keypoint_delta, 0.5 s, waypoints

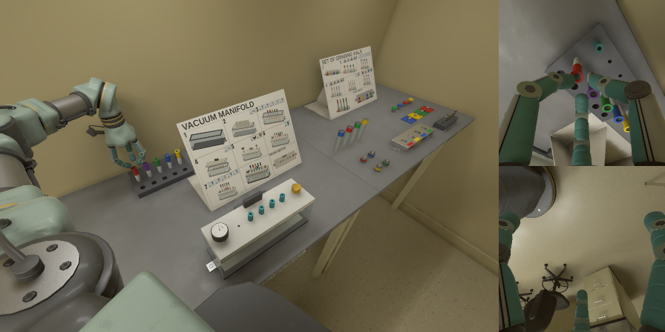R 530 170 -78, 0 100 0, 89 0 -45, 142, tips 0 -84 145, 73 42 145, -72 42 146. L -400 502 573, 1 100 0, -43 1 90, 20, tips 0 18 146, 16 -9 146, -16 -9 146. Base. Head 35 42. Camera 612, 0 68 74, 100 0 0

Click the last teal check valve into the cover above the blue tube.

R500500501500500499500500499t500500500i500500500m500499500 L470507529486499499508500503t500500500i500500500m501500500 B500500500 E500500
